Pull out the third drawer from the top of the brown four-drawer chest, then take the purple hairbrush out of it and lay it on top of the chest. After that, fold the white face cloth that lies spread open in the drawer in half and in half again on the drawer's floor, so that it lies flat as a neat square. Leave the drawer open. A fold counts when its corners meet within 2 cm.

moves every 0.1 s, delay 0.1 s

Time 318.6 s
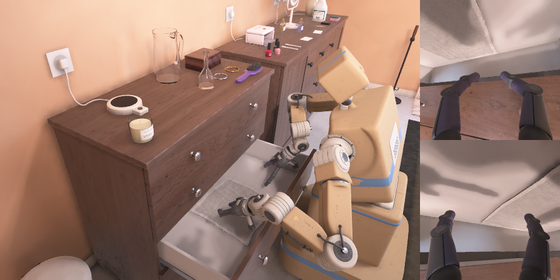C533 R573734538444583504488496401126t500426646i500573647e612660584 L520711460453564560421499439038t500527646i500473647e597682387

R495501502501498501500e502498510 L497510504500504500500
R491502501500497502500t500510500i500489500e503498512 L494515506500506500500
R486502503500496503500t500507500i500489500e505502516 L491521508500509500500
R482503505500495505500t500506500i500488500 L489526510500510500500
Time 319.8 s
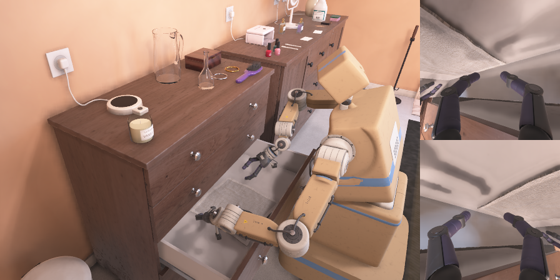C533 R547738545430571494509501400057t500457646i500531647e616659596 L500736476477565572405500469038t500528646i500473647e567680400

R492501502t500511500i500496500 L492505509
R496501501500499502500t500512500i500498500 L497502505
R499500500t500502500i500494499 L500501502499500500500
Rt500509498i500484495
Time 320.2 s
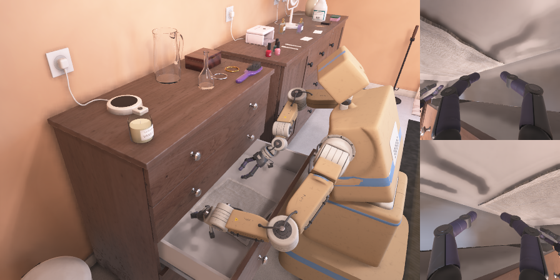C533 R544738546429570493511501401041t500469646i500527647e616659597 L497738479479565573404500472038t500528646i500473647e563681404

Rt500503499i500496499
Rt500511498i500491498
Rt500500501i500509503
hold
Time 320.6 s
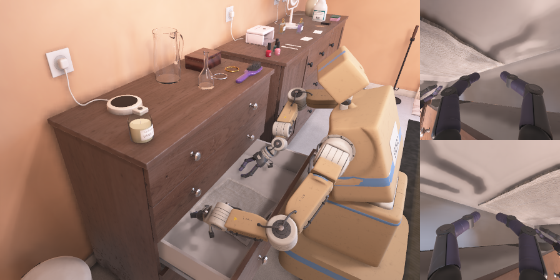C533 R544738546429570493511501401026t500476645i500518645e616659597 L497738479479566572404500472038t500528646i500473647e563681405

Ri500509502
R502500499 L503500498
hold
hold
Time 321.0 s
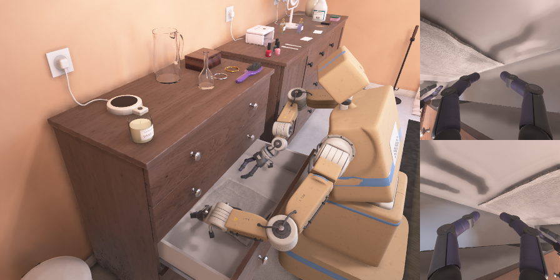C533 R544738546429570492511501401038t500473646i500527647e616659597 L497738479479566572404500472038t500528646i500473647e563681404

hold
R499501499 L502501502
R496502499 L501502505501500500500
R491505499 L499504510
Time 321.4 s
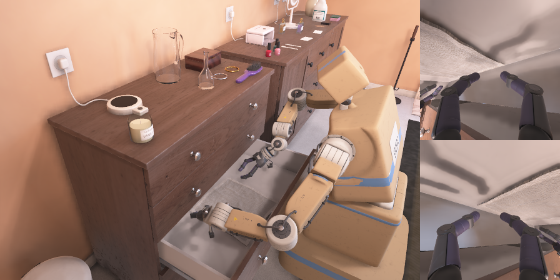C533 R543738545429570492511501401038t500473646i500527647e616659596 L497738480479565573404500472038t500528646i500473647e562681405

R486506498 L498506515501500501500
R480509498500500499500 L497508522501500501500
R477510497 L496509525502499501500
R479511498500501500500 L496511523
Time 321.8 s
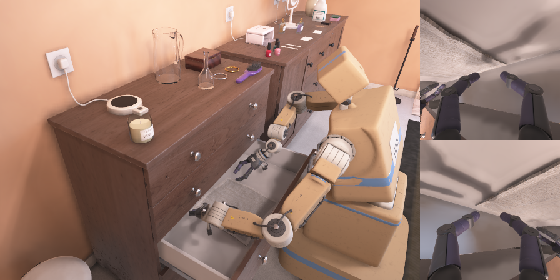C533 R535742544429570492511501401038t500473646i500527647e614662590 L494742488479564574404500472038t500528646i500473647e560685412

R484511498 L498512518
R491511498 L499511512
R495511499500500500500e503519489 L500510507
R499509500 L501508504
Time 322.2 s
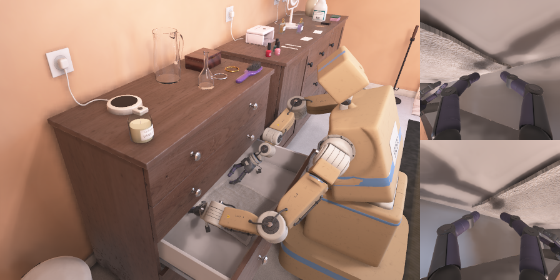C533 R530746543429570493511501401038t500473646i500527647e614667585 L492746494478563574404500472038t500528646i500473647e558689417

R500507501 L502506502
L502503501
hold
hold
